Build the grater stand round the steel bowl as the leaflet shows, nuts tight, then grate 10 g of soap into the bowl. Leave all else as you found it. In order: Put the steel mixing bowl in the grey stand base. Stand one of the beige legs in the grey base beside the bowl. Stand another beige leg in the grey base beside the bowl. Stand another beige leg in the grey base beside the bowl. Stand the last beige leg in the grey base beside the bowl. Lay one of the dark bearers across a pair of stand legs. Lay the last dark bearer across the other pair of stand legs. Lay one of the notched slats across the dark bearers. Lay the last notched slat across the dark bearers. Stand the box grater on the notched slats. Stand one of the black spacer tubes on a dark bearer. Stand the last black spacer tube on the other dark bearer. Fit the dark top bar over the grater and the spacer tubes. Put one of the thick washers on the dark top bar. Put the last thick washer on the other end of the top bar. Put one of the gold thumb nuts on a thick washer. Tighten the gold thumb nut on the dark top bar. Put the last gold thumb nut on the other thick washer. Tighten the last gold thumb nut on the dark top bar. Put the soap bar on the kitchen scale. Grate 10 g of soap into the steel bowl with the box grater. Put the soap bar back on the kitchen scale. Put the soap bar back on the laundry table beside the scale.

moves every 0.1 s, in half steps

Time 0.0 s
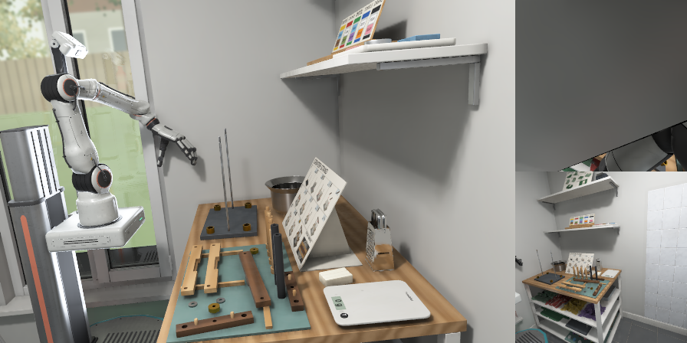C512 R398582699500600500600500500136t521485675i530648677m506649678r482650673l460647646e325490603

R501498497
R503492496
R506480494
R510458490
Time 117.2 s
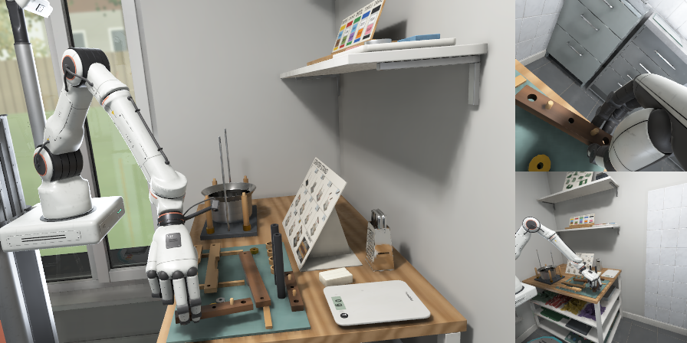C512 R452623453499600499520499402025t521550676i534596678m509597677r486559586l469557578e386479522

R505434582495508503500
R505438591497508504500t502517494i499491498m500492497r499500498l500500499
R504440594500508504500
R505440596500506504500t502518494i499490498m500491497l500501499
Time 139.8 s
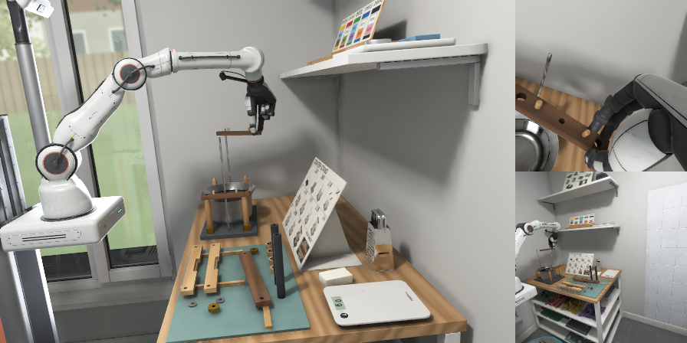C512 R494544637493600496522505598024t521541677i534585678m509586677r486561580l469559572e398484572

R456468593503484498500
R455466592503484496500
R455466592504484495500t505538487
R453468593504482495500
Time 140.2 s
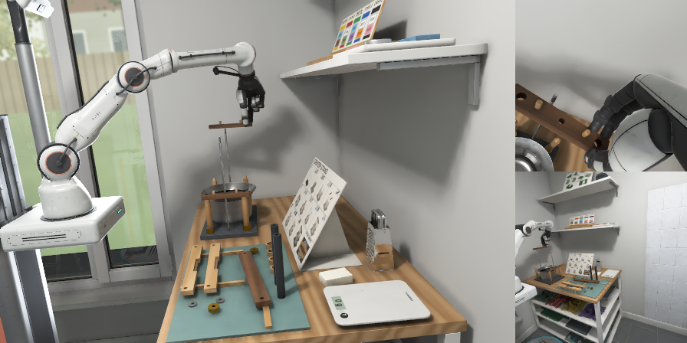C512 R485537658497600497509503600024t521541677i534585678m509586677r486561580l469559572e397487581

R455472587504482495500
R461478574503486494500
R475498541503492496500
R491514512
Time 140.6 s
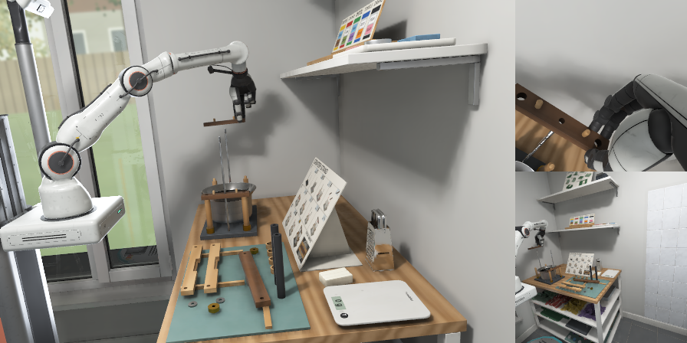C512 R479535672501600497500503600024t521541677i534585678m509586678r486561580l469559572e396490588

R500516496
hold
hold
hold
hold
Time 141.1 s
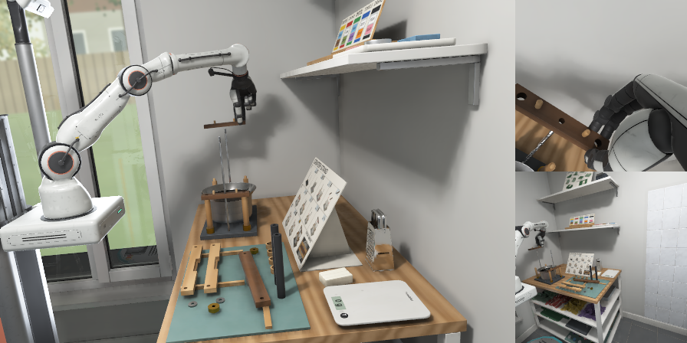C512 R479537672500600498500502600024t521541677i534585678m509586678r486561580l469559572e396489588

hold
R497496495
R498496492
hold
R497498495
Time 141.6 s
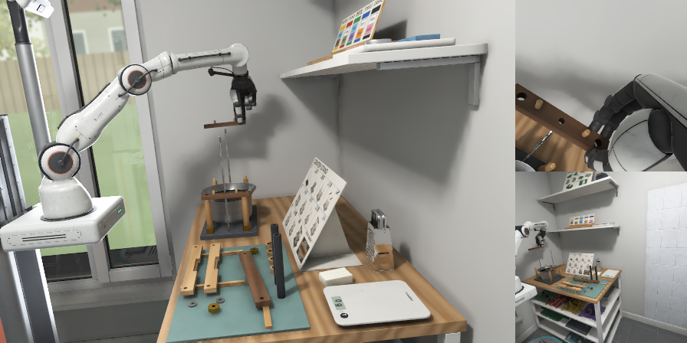C512 R479536671500600498501502600024t521541677i534585678m509586678r486561580l469559572e396489587

hold
hold
R499502498502498503500
R499508498501498506500
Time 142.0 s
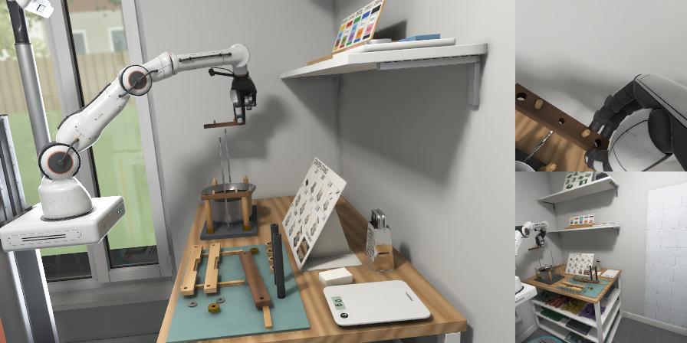C512 R479537671499600499500501600024t521541677i534585678m509586678r486561580l469559572e396489587

R501514497499498507500
R499512498501498506500
R498510497
R498506497
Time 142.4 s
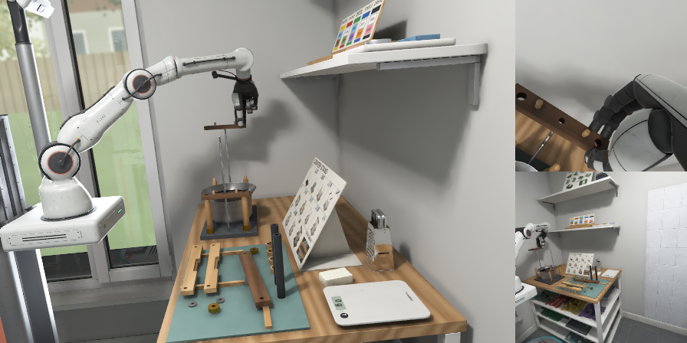C512 R480540671495600499499501600024t521541677i534585678m509586678r486561580l469559572e399492588

R499502498
R502500499
R500500500
R498500501
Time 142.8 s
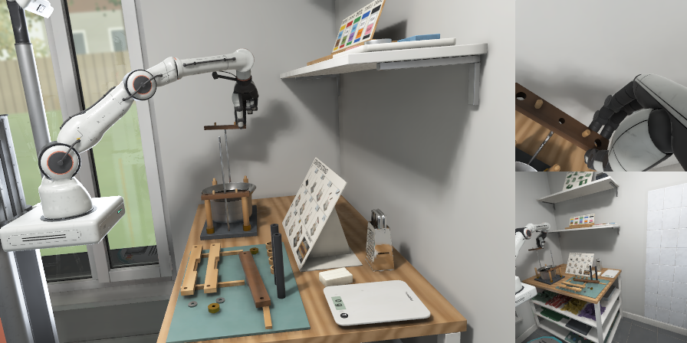C512 R480541671495600499499501600024t521541677i534585678m509586678r486561580l469559572e399493588

R495498498
R494498497
R494496494
R495496491
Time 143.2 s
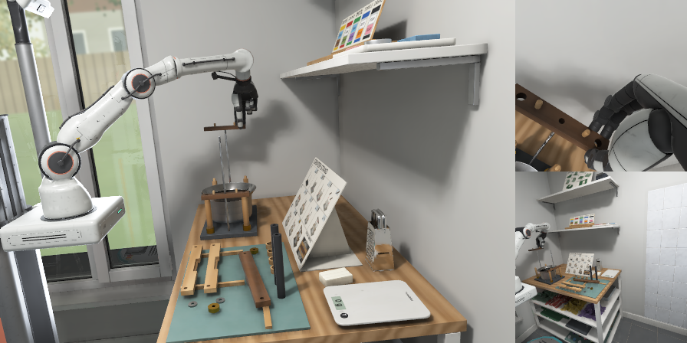C512 R479541671495600499499501600024t521541677i534585678m509586678r486561580l469559572e398492588

R500498491
R503498494
R503502496
R499506498
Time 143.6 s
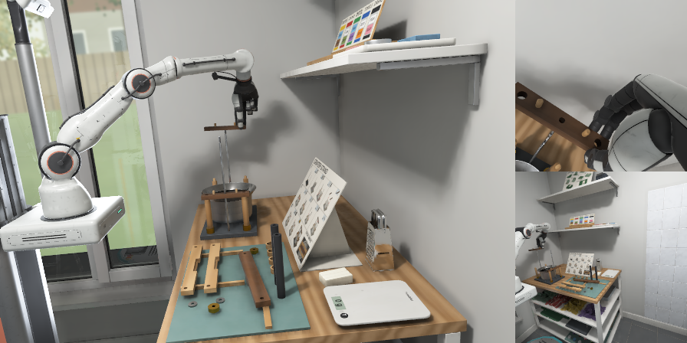C512 R480542670495600499499501600024t522541677i534585678m509586678r486561580l469559572e399492588

R497508499
R497508499
R497504499500500500500
hold
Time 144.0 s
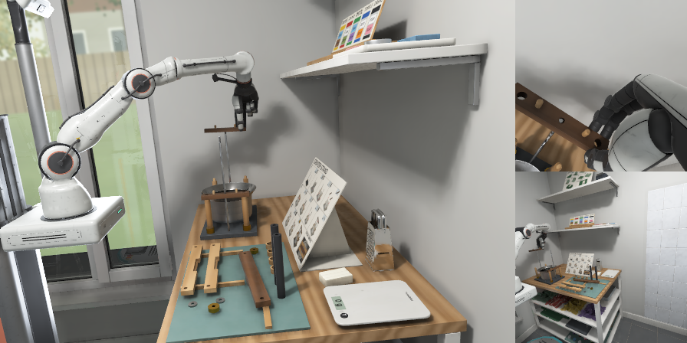C512 R479543671495600499499501600024t522541677i534585678m509586678r486561580l469559572e399492588

hold
R498510497
R498526497
R499552498
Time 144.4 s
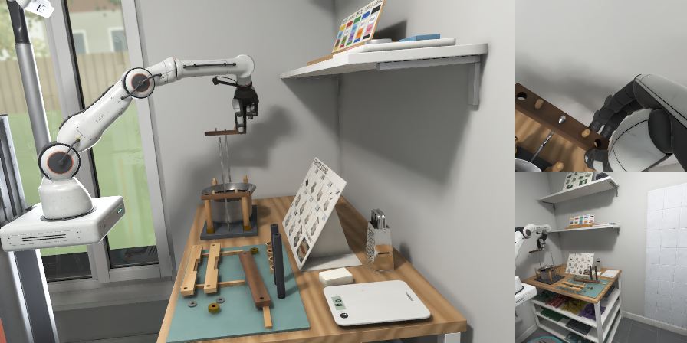C512 R479548671495600499499501600024t522541677i534585678m509586678r486561580l469559572e398491588

R497574499
R499588498
R498590497
R498590497501500497500
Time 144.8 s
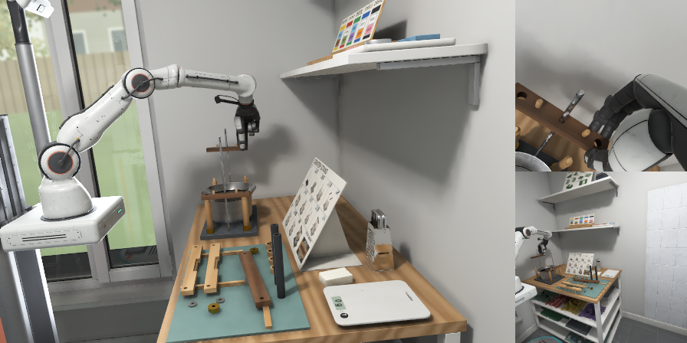C512 R479567671495600499498501600024t522541677i534585678m509586678r486561580l469559572e398492588

R498592497
R499588498
R499584498
R499564498
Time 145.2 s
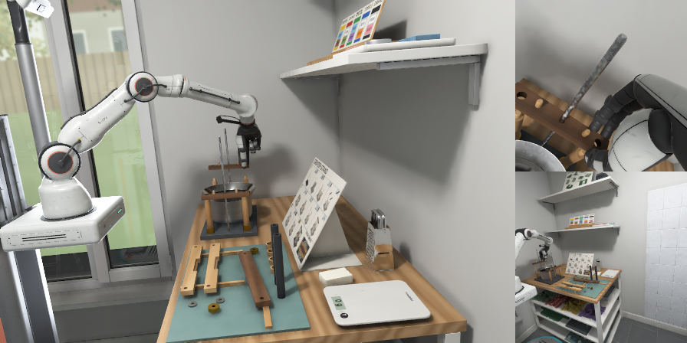C512 R479584671495600499498501600024t522541677i534585678m509586678r486561580l469559572e400495589

R498544497
R498528497
R499520498
R499510498
